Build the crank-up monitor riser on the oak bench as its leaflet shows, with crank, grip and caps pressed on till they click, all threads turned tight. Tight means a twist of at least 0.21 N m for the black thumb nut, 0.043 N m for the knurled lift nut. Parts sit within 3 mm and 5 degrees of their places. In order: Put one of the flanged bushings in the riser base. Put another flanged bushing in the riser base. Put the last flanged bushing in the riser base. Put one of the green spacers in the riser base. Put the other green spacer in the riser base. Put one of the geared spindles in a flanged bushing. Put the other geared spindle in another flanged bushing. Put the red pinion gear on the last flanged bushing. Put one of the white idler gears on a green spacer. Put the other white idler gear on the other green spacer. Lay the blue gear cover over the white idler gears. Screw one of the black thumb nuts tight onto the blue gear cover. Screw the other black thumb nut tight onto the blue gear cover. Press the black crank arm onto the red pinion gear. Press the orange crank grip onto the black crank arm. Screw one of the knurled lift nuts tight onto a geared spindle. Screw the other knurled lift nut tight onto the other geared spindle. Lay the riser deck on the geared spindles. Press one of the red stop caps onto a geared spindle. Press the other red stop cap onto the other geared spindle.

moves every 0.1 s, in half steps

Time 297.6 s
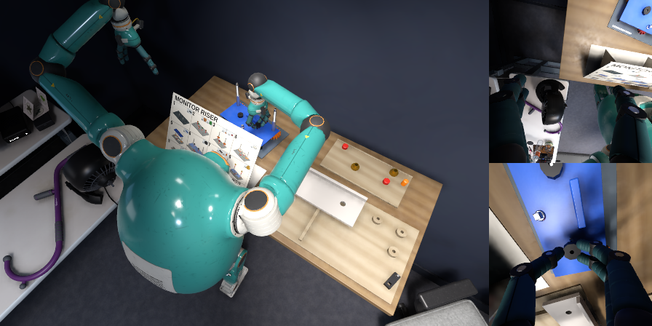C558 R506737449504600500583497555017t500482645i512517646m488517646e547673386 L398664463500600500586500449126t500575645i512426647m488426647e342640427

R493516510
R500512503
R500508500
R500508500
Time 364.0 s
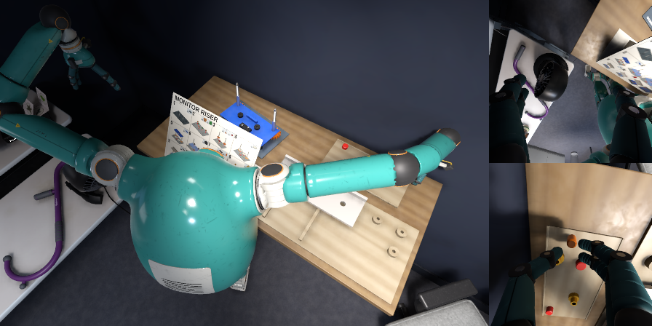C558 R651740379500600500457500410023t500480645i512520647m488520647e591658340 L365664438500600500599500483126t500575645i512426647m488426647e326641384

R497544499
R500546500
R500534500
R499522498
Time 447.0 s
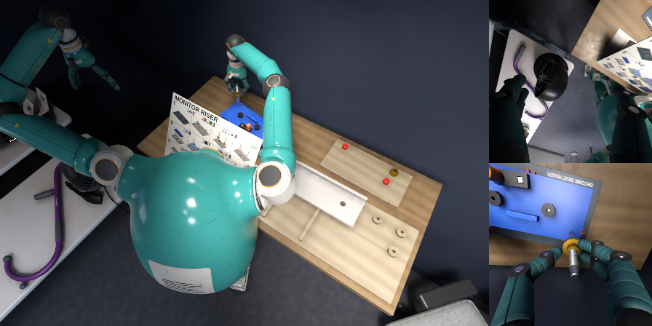C558 R486723487501600500414501552023t500479646i512519646m488519646e519661420 L365664438500600500599500483126t500575645i512426647m488426647e326640384

Ri500502501
hold
Ri500502501m500502501
R500492500i500503501
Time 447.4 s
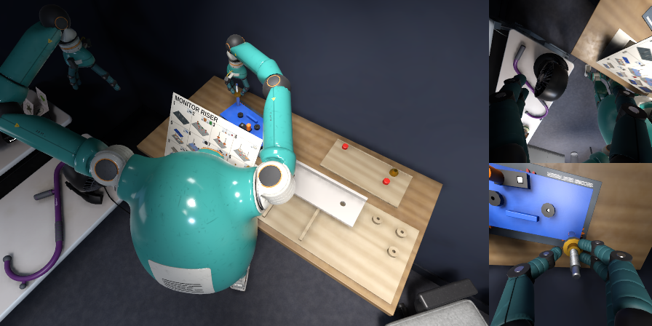C558 R486723487501600500414501552024t500478646i512519646m488520646e519661420 L365664438500600500599500483126t500575645i512426647m488426647e326640384

R500470500
R500440500t500501500i500499500m500499500
R504416498
R525416486500492500500
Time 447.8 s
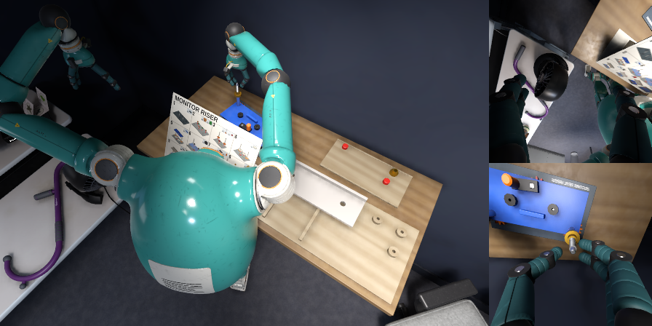C558 R487708486501600500414501551024t500479646i512520647m488520647e518656419 L365664438500600500599500483126t500575645i512426647m488426647e326640384

R556442465498480501500
R585468450498472501500
R596486445498470501500
R596500445498470501500
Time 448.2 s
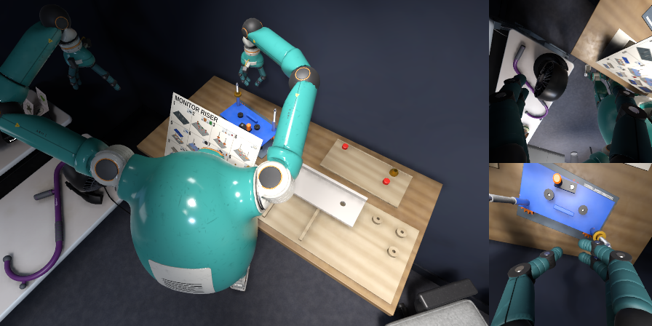C558 R505702476501600500406501533023t500479646i512520647m488520647e539648413 L365664438500600500599500483126t500575645i512426647m488426647e326640384

R595508443498470501500
R595510443498468501500
R595512443498468501500
R597516442498470501500
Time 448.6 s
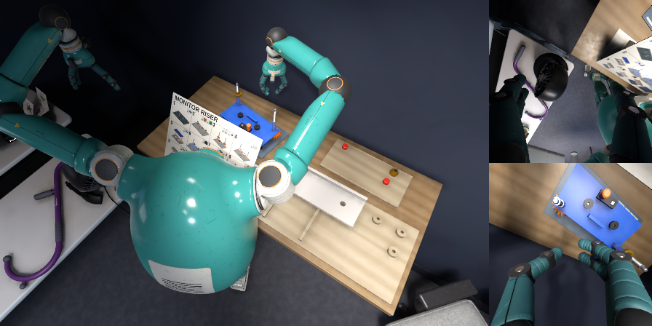C558 R525705463500600499400501510023t500479646i512520647m488520647e560648401 L365664438500600500599500483126t500575645i512426647m488426647e326640384

R596518445500470500500
R594518445499470498500
R594518445497470499500e557502432
R596520445498468501500
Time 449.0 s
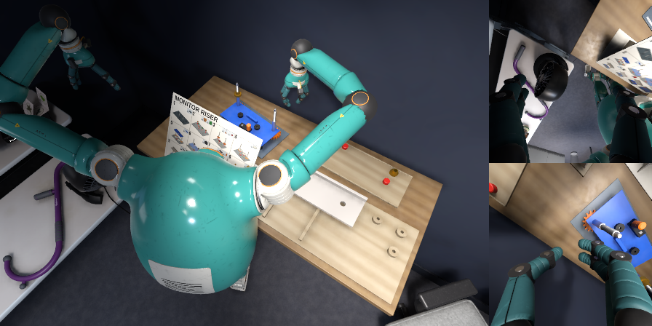C558 R546709451501600499401501487023t500479646i512520647m488520647e574649386 L365664438500600500599500483126t500575645i512426647m488426647e326640384

R593520444498468501500
R593520444500470500500
R594524445500470500500
R594524445498470501500
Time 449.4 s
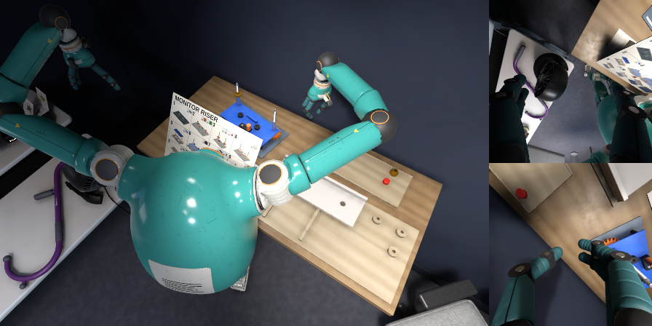C558 R566713439500600498406500465023t500479646i512520647m488520647e584652370 L365664438500600500599500483126t500575645i512426647m488426647e326641384

R594524445498470501500
R592524446500470500500
R592526446500470500500
R592526446500470500500
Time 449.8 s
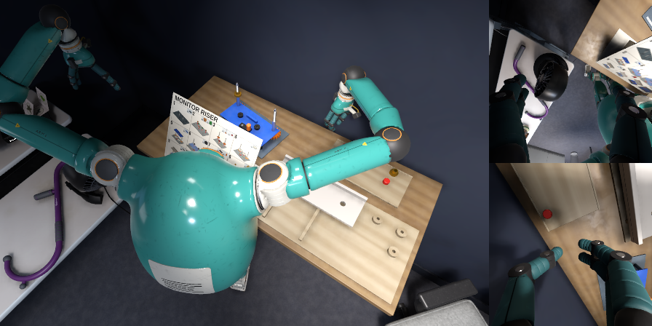C558 R586719427499600498417498445023t500479646i512520647m488520647e589653355 L365664438500600500599500483126t500575645i512426647m488426647e326641384

R592526446500470500500
R594526445500470500500
R594528445500468500500
R592528446500470500500
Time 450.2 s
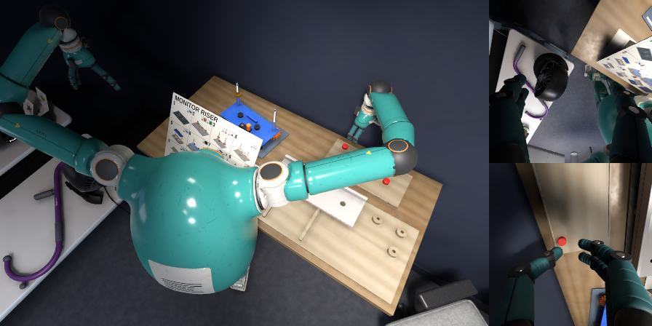C558 R606725415499600497431497427023t500479646i512520647m488520647e590654346 L365664438500600500599500483126t500575645i512426647m488426647e326641384

R594530445499470498500
R594530445500470500500
R592530446500470500500
R592532446500470500500
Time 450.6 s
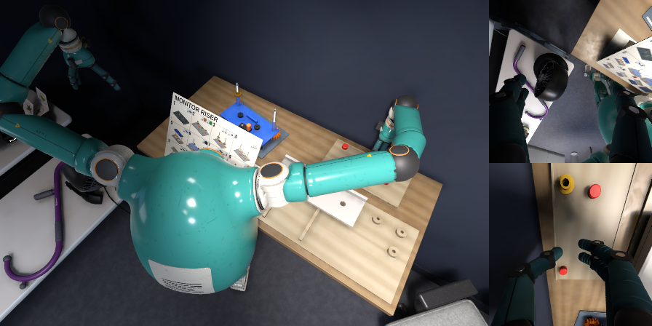C558 R626731403499600497449496414023t500479646i512520647m488520647e591655342 L365664438500600500599500483126t500575645i512426647m488426647e326641384

R590534447500470500500
R585536450499472498500e502514514
R573534457499474498500e501514522
R555526470500480500500
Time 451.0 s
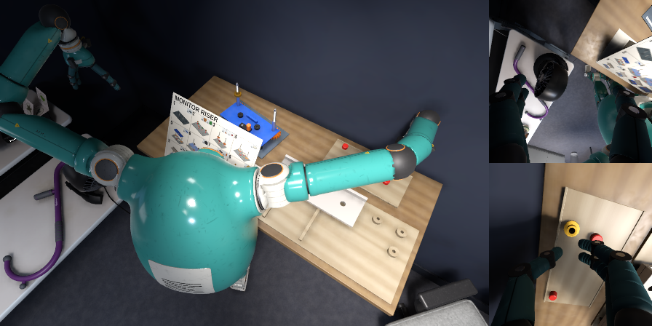C558 R642738393499600496467496406023t500479646i512520647m488520647e591658345 L365664438500600500599500483126t500575645i512426647m488426647e326640384

R537524481500488500500
R519516489501494497500
hold
R501500497
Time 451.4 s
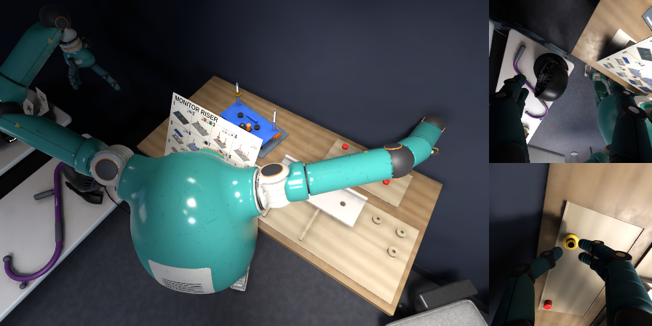C558 R646741391499600497470496405023t500479646i512520647m488520647e592661347 L365664438500600500599500483126t500575645i512426647m488426647e326640384

R500500500500500500500
hold
hold
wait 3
R500498500
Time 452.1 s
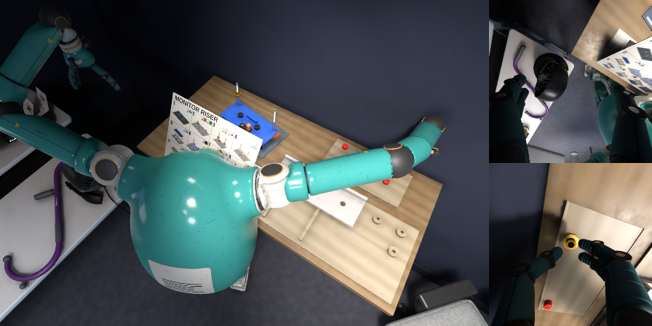C558 R646741391499600497471496405023t500479646i512520647m488520647e592661347 L365664438500600500599500483126t500575645i512426647m488426647e326640384

hold
hold
hold
R497518499
R496534500
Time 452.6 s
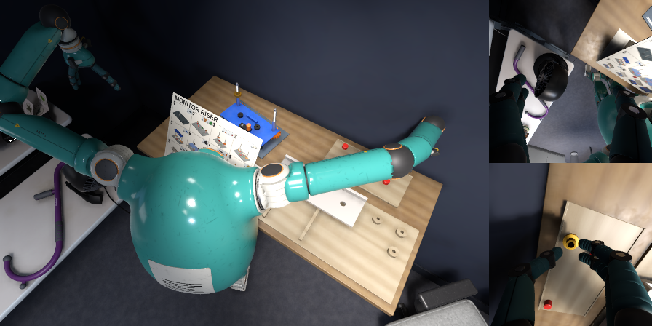C558 R646742391499600497471497405023t500479646i512520647m488520647e592661347 L365664438500600500599500483126t500575645i512426647m488426647e326640384

R496538500
R497528499
R499520498
R500512500
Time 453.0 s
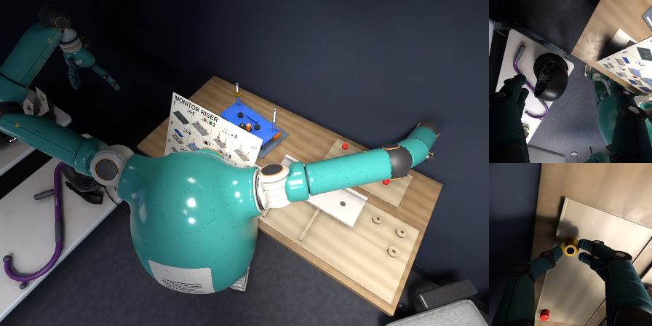C558 R645749391499600497471496404023t500479646i512520647m488520647e592663348 L365664438500600500599500483126t500575645i512426647m488426647e326640384

R500506500
hold
R500500500
Rt500505500i500494500m500494500
hold
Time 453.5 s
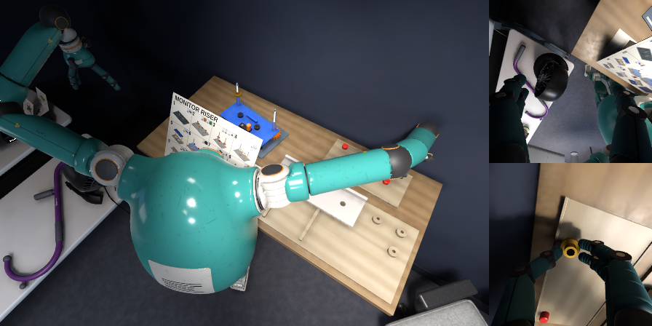C558 R645749391499600497471496404021t500480646i512519647m488519647e592664348 L365664438500600500599500483126t500575645i512426647m488426647e326640384

Rt500505500i500494500m500494500
Ri500495500m500495500
Rt500503499i500497499m500498499
Rt500507497i500495498m500495498
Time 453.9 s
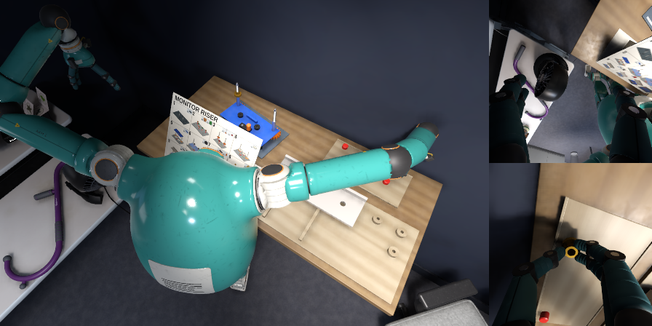C558 R645749391499600497471496404012t500484646i512513647m488513647e592664349 L365664438500600500599500483126t500575645i512426647m488426647e326640384

Rt500509496i500495497m500494497
Rt500510496i500494497m500493497
Ri500494498m500493497
Rt500508497
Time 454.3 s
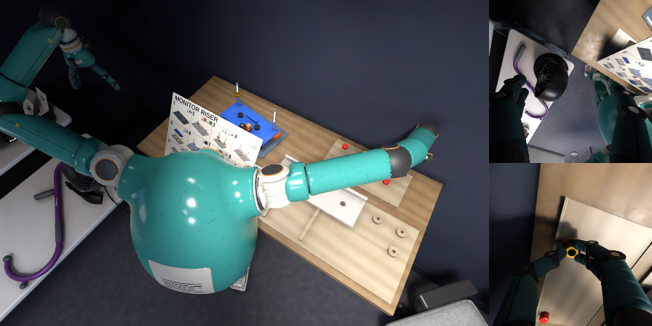C558 R645749391499600497471496404009t500486645i512512646m488513646e592664349 L365664438500600500599500483126t500575645i512426647m488426647e326640384

hold
hold
R500486500
R495472503500498500500
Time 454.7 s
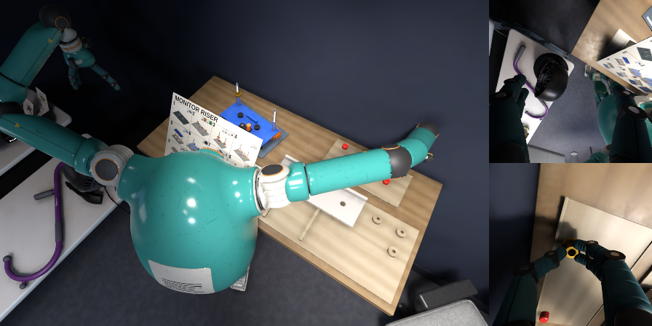C558 R645749391499600496471496404009t500486645i512512646m488513646e592663348 L365664438500600500599500483126t500575645i512426647m488426647e326640384

R475460512500488500500
R448456522501476502500
R426454530501466502500t500509497i500493497m500492497
R409452538501458502500t500510496i500492497m500491497
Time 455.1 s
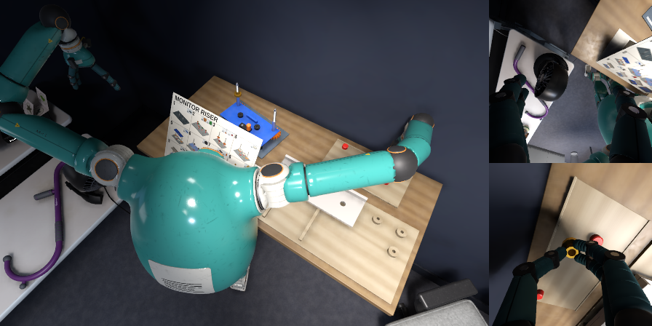C558 R635740395499600497486497401009t500486645i512512646m488513646e591657342 L365664438500600500599500483126t500575645i512426647m488426647e326640384

R404454540501454502500t500512495i500491496m500490496
R401456539501454502500
R403458538501456502500
R402458541501454502500i500492497
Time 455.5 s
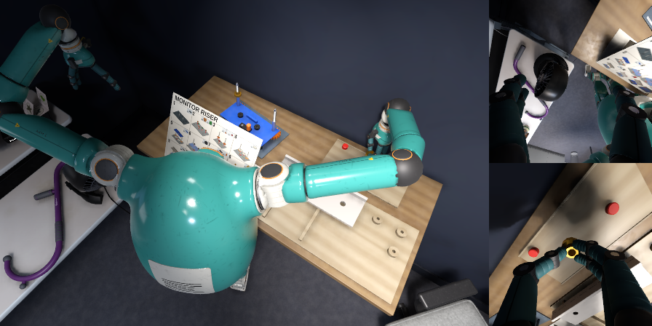C558 R615730404500600497520498402008t500486645i512511646m488512646e590653337 L365664438500600500599500483126t500575645i512426647m488426647e326640384

R402460541501454502500
R401462539501454502500
R401462539501454502500
R400462542501454502500
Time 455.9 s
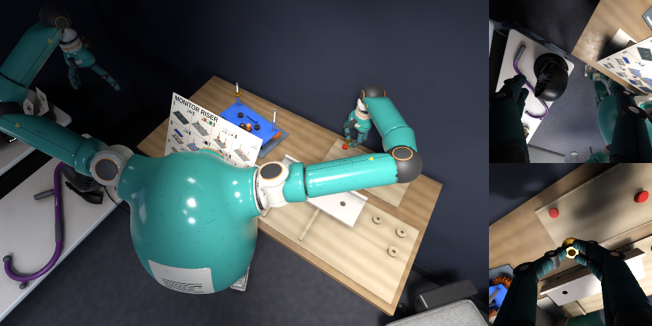C558 R594721413500600498552498415008t500486645i512511646m488512646e590652340 L365664438500600500599500483126t500575645i512426647m488426647e326640384

R402464541499454503500
R400464542501452502500e494494549
R400466540501454502500
R400464540501454502500
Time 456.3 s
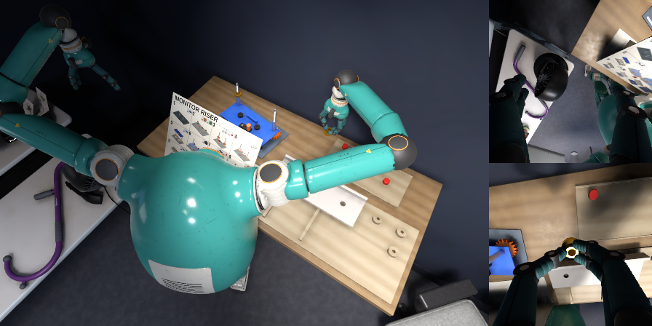C558 R572714422501600499578499437008t500486645i512511646m488512646e589651350 L365664438500600500599500483126t500575645i512426647m488426647e326640384

R400466540501454502500
R402466541501454502500
R402468541501454502500
R399470543501452502500e470488578
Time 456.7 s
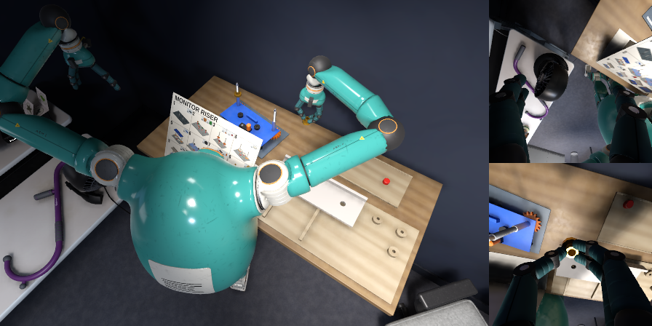C558 R551706431500600499595500468008t500486645i512511646m488512646e586651365 L365664438500600500599500483126t500575645i512426647m488426647e326640384

R400472540501454502500
R405474537501456502500
R420482533503462501500
R439490526502470499500
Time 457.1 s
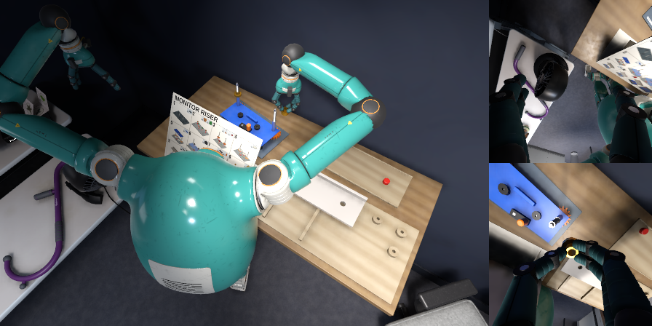C558 R531701439500600500600500500008t500486645i512511646m488512646e578649381 L365664438500600500599500483126t500575645i512426647m488426647e326640384

R463500515500482500500
R479504507501492502500
R493504503
R498502501500498500500
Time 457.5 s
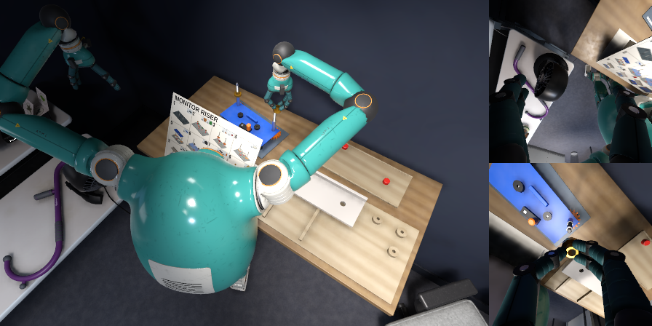C558 R525701441500600500600500509008t500486645i512511646m488512646e575649385 L365664438500600500599500483126t500575645i512426647m488426647e326640384

hold
R500500500500500500500
hold
hold
hold
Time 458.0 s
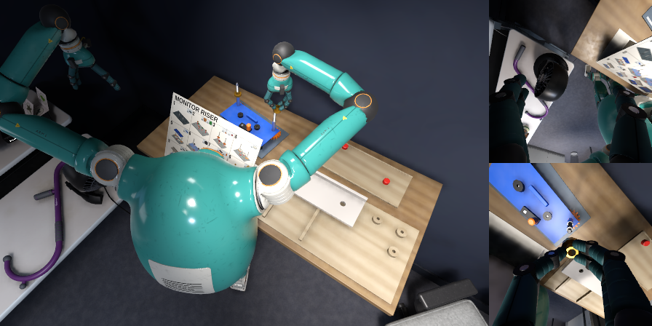C558 R525702441500600500600500509008t500486645i512511646m488512646e575649385 L365664438500600500599500483126t500575645i512426647m488426647e326641384

R496506520501500493500
R490512536501500488500
R490514531500500491500
R496514515
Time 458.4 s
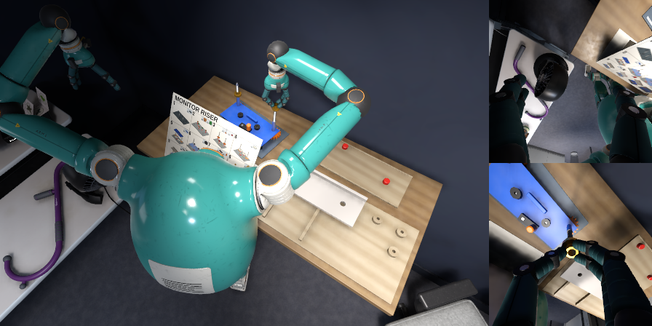C558 R524704447505600500599495509008t500486645i512511646m488512646e571650391 L365664438500600500599500483126t500575645i512426647m488426647e326641384

R501512502
R500512500
R500512500
R498512501
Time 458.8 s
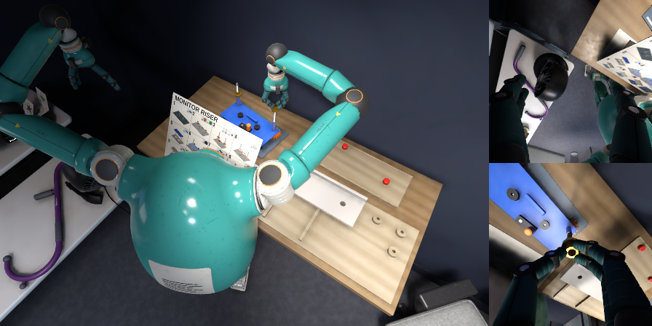C558 R524706447506600500599494509008t500486645i512511646m488512646e571651391 L365664438500600500599500483126t500575645i512426647m488426647e326640384

R500508500
R500506500
R500504500
R500504500
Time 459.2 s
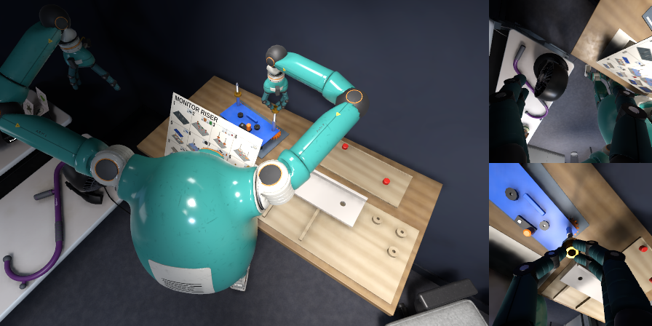C558 R524708447506600501599494509008t500487645i512511646m488512646e571652391 L365664438500600500599500483126t500575645i512426647m488426647e326640384

hold
hold
R501504502500546500500e497492499
R501504502500592500500
R502504504498608501500
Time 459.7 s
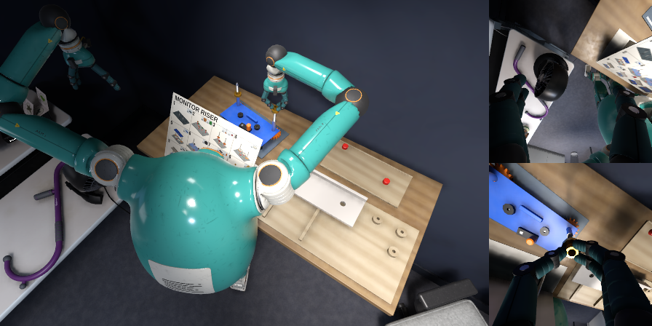C558 R524708447506600499597494477008t500487645i512511646m488512646e570651391 L365664438500600500599500483126t500575645i512426647m488426647e326640384

R502504504498610501500
R503504503500610500500e496490500
R504504500500612500500
R504504500500612500500
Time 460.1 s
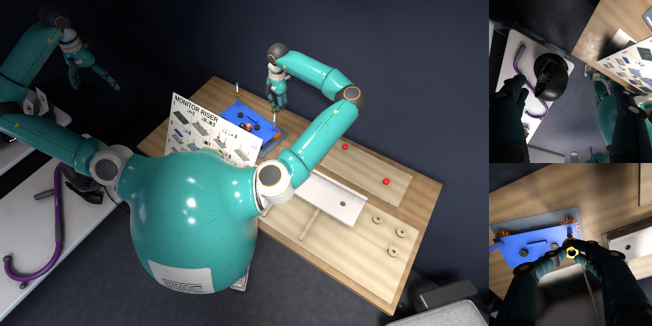C558 R524708448503600496550495414008t500487645i512511646m488512646e570649391 L365664438500600500599500483126t500575645i512426647m488426647e326640384

R505504502500610500500
R504504500500610500500
R504504500500610500500e503488492
R504504498498610501500
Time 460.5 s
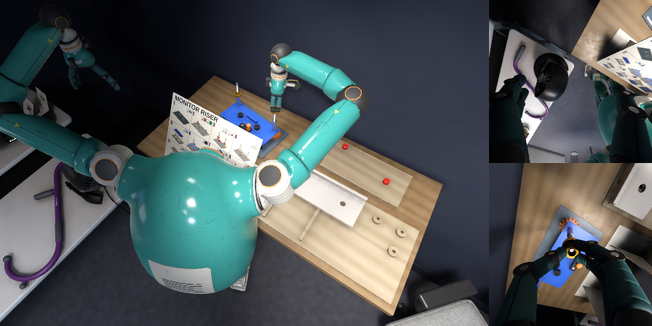C558 R525709448500600496481496402008t500487645i512511646m488512646e570648390 L365664438500600500599500483126t500575645i512426647m488426647e326640384

R504504498498610501500
R504504498499612498500
R503504497500610500500e503486488
R502504495500610500500
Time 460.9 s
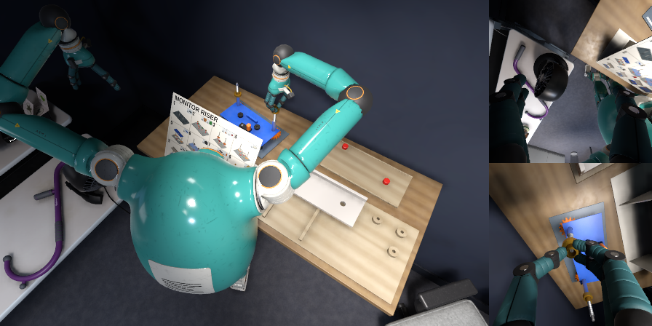C558 R526709447497600498410497456008t500487645i512511646m488512646e571646388 L365664438500600500599500483126t500575645i512426647m488426647e326640384

R500504496500610500500
R500504496500612500500
R500504496500602500500
R501504497498564501500
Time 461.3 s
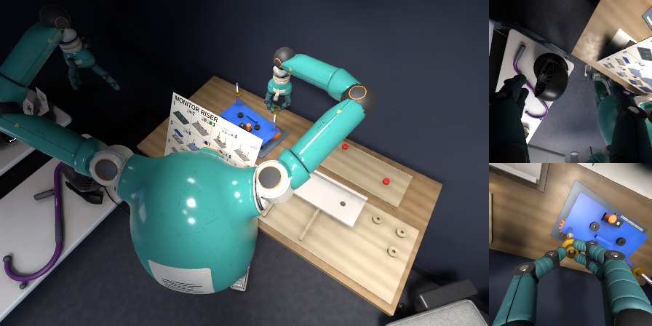C558 R525710446497600501406497533008t500487645i512511646m488512646e572643386 L365664438500600500599500483126t500575645i512426647m488426647e326640384

R500504500498524501500
R500502500500504500500
hold
hold
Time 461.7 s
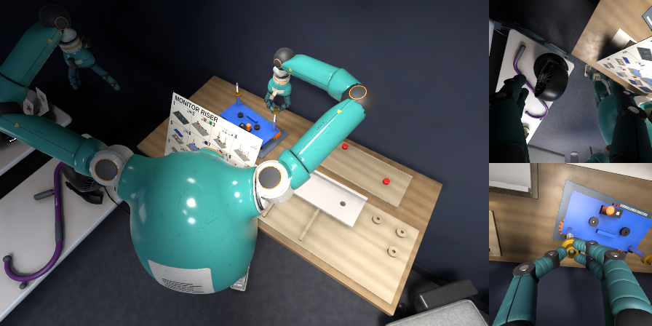C558 R525710446497600502410497543008t500487645i512511646m488512646e572643386 L365664438500600500599500483126t500575645i512426647m488426647e326640384

Rt500509497i500494498m500492497
R500498500500494500500t500503499i500498499m500497499e497492499
R500498500500482500500t500499500i500501500m500501500
R501498502500468500500t500498500i500502500m500502500
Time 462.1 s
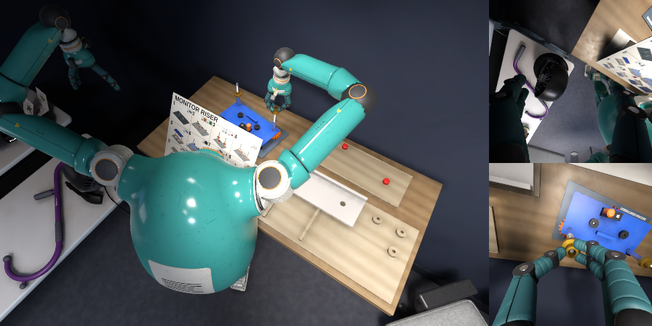C558 R525709446497600501407496535011t500485645i512513646m488514646e571642386 L365664438500600500599500483126t500575645i512426647m488426647e326640384

R501498502500462500500t500497500i500503500m500503500
R501498502500462500500t500496500i500504500m500504500
R501498502500464500500t500495500i500507500m500506500
R501498502500458500500t500497500i500505500m500504500
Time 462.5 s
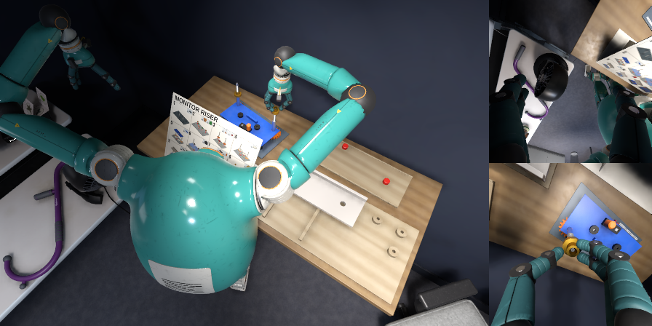C558 R526709447496600500400496508021t500480645i512518646m488518646e572643386 L365664438500600500599500483126t500575645i512426647m488426647e326640384

R501500502500432500500t500498500
R499502503501406497500
R499502503502392499500e494508511
R499500503502388499500
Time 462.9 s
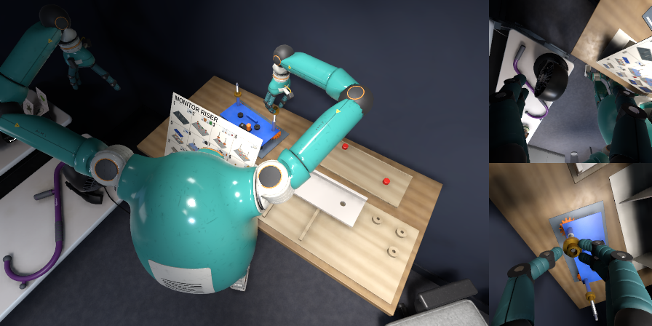C558 R526709447498600498413497451023t500479645i512520646m488520646e571646388 L365664438500600500599500483126t500575645i512426647m488426647e326640384

R497500503502388499500
R496502502499388498500
R496500502500388500500
R497500499502388499500e499502503
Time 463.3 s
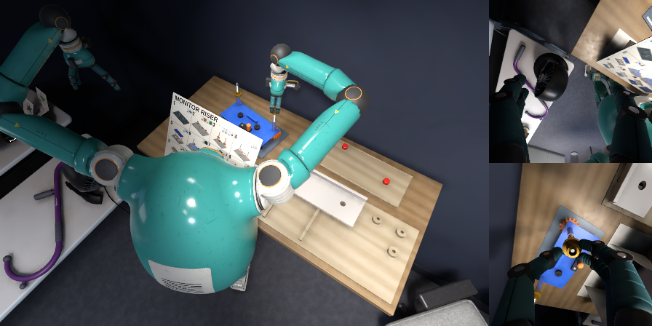C558 R525709448501600496478496403024t500479645i512520646m488520646e570648390 L365664438500600500599500483126t500575645i512426647m488426647e326640384

R497500499503388501500
R497498499503388501500
R497500499500390500500
R499502498500388500500
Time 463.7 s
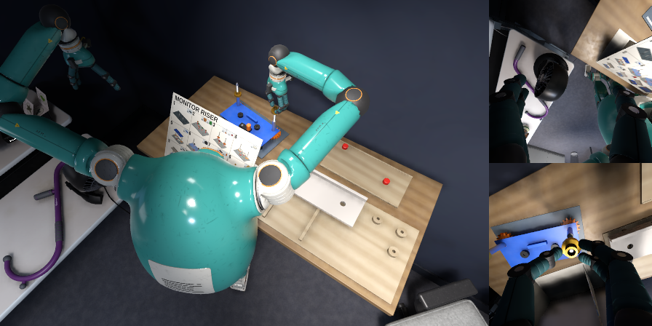C558 R524709447503600498565496424024t500479645i512520646m488520646e571650391 L365664438500600500599500483126t500575645i512426647m488426647e326640384

R499500498501388502500e504506498
R498500496501388502500
R498500496501390502500
R501502497501388502500
